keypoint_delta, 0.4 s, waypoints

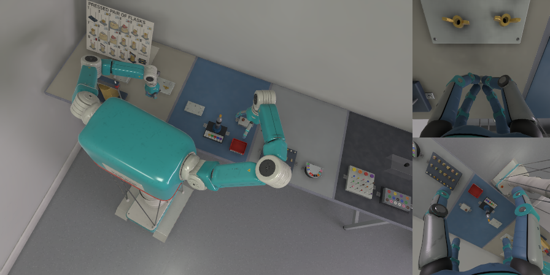R 308 1138 550, 0 100 0, -88 0 47, 126, tips 0 -73 123, 72 0 123, 0 72 123, -72 0 123. L -171 1514 893, 0 100 -1, 90 0 43, 8, tips 0 10 122, 12 0 122, 0 -11 122, -12 0 123. Base. Camera 2419, 9 92 38, 100 -10 0

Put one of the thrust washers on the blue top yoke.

R500500500i500500500r500500500 L451393506492501496507501503t500499499i496500498m500504498r504500498 B500500500
